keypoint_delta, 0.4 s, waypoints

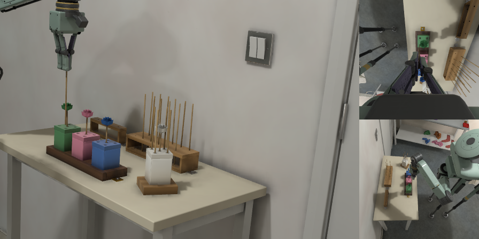R -302 242 1572, 0 100 1, 72 -1 70, 2. Base. Camera 520, 2 23 97, 100 -8 0

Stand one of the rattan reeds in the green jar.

R497504501501500503495500496 B500500500
